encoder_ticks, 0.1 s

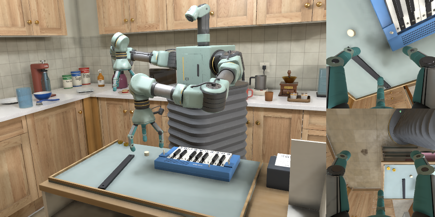R joints 102 56 -79 126 -118 128 117, 375 -253 276, 0 0 -100, 0 100 0, 142, tips 0 -82 147, 71 41 147, -71 41 147. L joints 72 36 -72 98 -147 127 139, 504 191 107, -4 2 -100, -57 82 4, 107, tips 0 64 147, 52 -30 147, -52 -31 147. Torso joints 428. Base. Camera 1024 1130 505, -53 -82 -23, -83 55 -4
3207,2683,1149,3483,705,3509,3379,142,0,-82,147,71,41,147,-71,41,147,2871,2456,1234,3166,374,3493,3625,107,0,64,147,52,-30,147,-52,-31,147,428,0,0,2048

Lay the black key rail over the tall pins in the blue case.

3207,2684,1149,3484,706,3508,3379,142,0,-82,147,71,41,147,-71,41,147,2907,2356,1211,2949,386,3421,3596,90,0,57,147,42,-24,147,-43,-25,147,428,0,0,2048
